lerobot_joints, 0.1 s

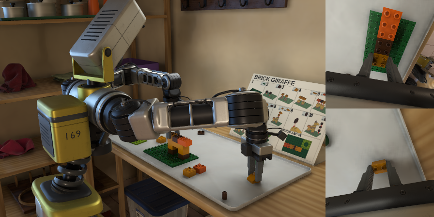R joints 109 55 -123 99 -81 71 54, 451 -298 25, 0 0 -100, -25 -97 0, 30. L joints 93 25 -88 112 -87 92 1, 361 42 89, 1 0 -100, -100 -5 -1, 30. Torso joints 318. Base. Camera -346 -1005 549, 52 81 -27, 84 -54 -3
{"right_j1.pos": 109.4, "right_j2.pos": 55.1, "right_j3.pos": -123.5, "right_j4.pos": 99.0, "right_j5.pos": -81.4, "right_j6.pos": 71.4, "right_j7.pos": 53.9, "right_grip.pos": 28, "left_j1.pos": 93.1, "left_j2.pos": 24.7, "left_j3.pos": -88.4, "left_j4.pos": 112.3, "left_j5.pos": -86.8, "left_j6.pos": 91.6, "left_j7.pos": 0.7, "left_grip.pos": 28, "t1.pos": 318.3, "forward.pos": 0.0, "left.pos": 0.0, "turn_left.pos": 0.0}

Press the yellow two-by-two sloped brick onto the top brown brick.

{"right_j1.pos": 109.3, "right_j2.pos": 55.0, "right_j3.pos": -123.5, "right_j4.pos": 99.0, "right_j5.pos": -81.4, "right_j6.pos": 71.4, "right_j7.pos": 53.9, "right_grip.pos": 0, "left_j1.pos": 93.0, "left_j2.pos": 24.8, "left_j3.pos": -88.6, "left_j4.pos": 112.4, "left_j5.pos": -86.9, "left_j6.pos": 91.4, "left_j7.pos": 0.7, "left_grip.pos": 0, "t1.pos": 317.6, "forward.pos": 0.0, "left.pos": 0.0, "turn_left.pos": 0.0}
